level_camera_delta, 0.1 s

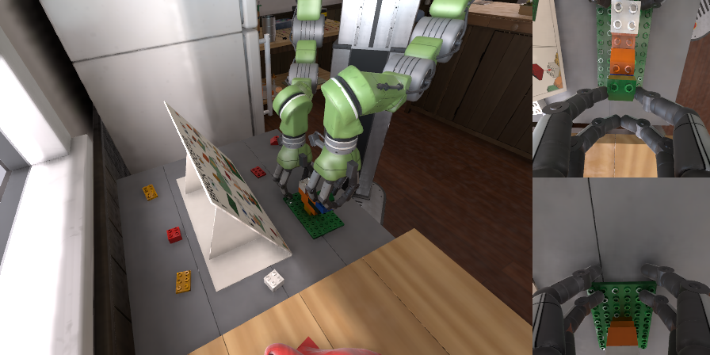R 60 540 559, 5 99 -10, 90 0 44, 46, tips 18 -31 147, 18 31 147, -18 30 146, -18 -30 146. L 129 447 421, 1 100 0, 88 -1 47, 26, tips 19 20 147, 18 -22 146, -18 -7 142, -18 7 142. Base. Camera 559, -3 66 75, 100 5 0

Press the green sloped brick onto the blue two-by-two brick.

R500507502501500501499t500500500i500501500m500501501r500499501 L500507500500500500485t500488496i495518494m500501500r500499500 B500500500
